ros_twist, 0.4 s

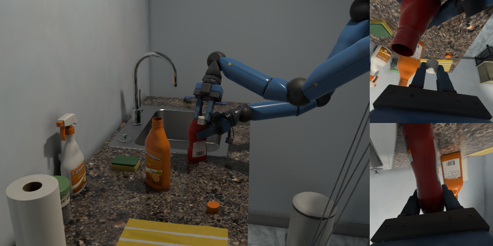R 683 58 119, 79 58 -21, -59 80 0, 52. L 654 137 215, 14 62 -77, -97 23 0, 29. Camera 516 1328 681, 15 -91 -38, -98 -17 2

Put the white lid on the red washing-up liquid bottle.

right_twist: {linear: {x: 0.000, y: 0.000, z: 0.000}, angular: {x: 0.00, y: 0.00, z: 0.00}}
right_gripper: {position: 0.042}
left_twist: {linear: {x: 0.059, y: -0.148, z: 0.117}, angular: {x: -0.11, y: 0.01, z: 0.24}}
left_gripper: {position: 0.001}
